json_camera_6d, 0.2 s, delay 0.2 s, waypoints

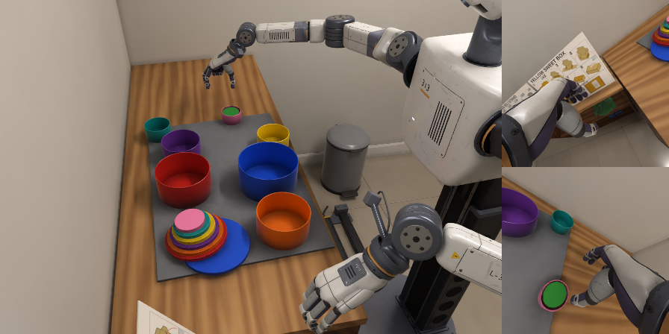R -117 -315 1574, 1 77 64, -100 -4 6, 79, tips 15 0 124, 24 94 126, 7 94 126, -10 40 66, -22 40 59. L 144 250 731, 1 76 65, 97 -16 17, 62, tips 15 -8 124, 21 -85 126, 4 -85 125, -12 -87 121, -27 -88 109. Base. Camera 935, -1 -76 -64
{"right": {"position": [-0.117, -0.315, 1.574], "rotation": [-0.070, 0.638, -0.767, -0.998, -0.038, 0.059], "gripper": 0.079, "thumb": [0.015, 0.000, 0.124], "index": [0.024, 0.094, 0.126], "middle": [0.007, 0.094, 0.126], "ring": [-0.010, 0.040, 0.066], "little": [-0.022, 0.040, 0.059]}, "left": {"position": [0.144, 0.250, 0.731], "rotation": [-0.231, -0.627, 0.744, 0.973, -0.157, 0.170], "gripper": 0.062, "thumb": [0.015, -0.008, 0.124], "index": [0.021, -0.085, 0.126], "middle": [0.004, -0.085, 0.125], "ring": [-0.012, -0.087, 0.121], "little": [-0.027, -0.088, 0.109]}, "base": [0.000, 0.000, 0.000]}

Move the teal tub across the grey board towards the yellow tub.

{"right": {"position": [-0.117, -0.315, 1.576], "rotation": [-0.070, 0.633, -0.771, -0.998, -0.039, 0.058], "gripper": 0.079, "thumb": [0.015, 0.000, 0.125], "index": [0.024, 0.095, 0.125], "middle": [0.006, 0.095, 0.125], "ring": [-0.010, 0.041, 0.065], "little": [-0.021, 0.039, 0.059]}, "left": {"position": [0.144, 0.248, 0.732], "rotation": [-0.231, -0.625, 0.746, 0.973, -0.157, 0.170], "gripper": 0.062, "thumb": [0.015, -0.008, 0.124], "index": [0.021, -0.086, 0.126], "middle": [0.004, -0.085, 0.125], "ring": [-0.012, -0.086, 0.121], "little": [-0.027, -0.088, 0.109]}, "base": [-0.004, -0.106, 0.102]}
